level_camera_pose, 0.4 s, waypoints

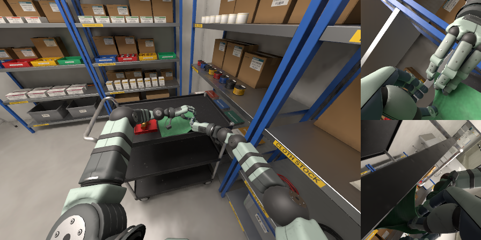R 80 446 535, -18 15 97, -98 4 -19, 0, tips 12 33 106, 19 42 106, 5 41 107, -11 38 102. L 71 440 572, 73 66 18, -64 75 -16, 25, tips 13 -21 104, 17 -58 105, 3 -58 105, -11 -58 102. Head 32 39. Camera 1359, 0 63 77, 100 0 0
R520612384482515597402504481000t500500500i500500500m500500500r500500500 L518610393573566518436575484025t500500500i500500500m500500500r500500500 E500500

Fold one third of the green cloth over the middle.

Rt503525489i498487495m499491496r500501500 L514604396570568519434573484025
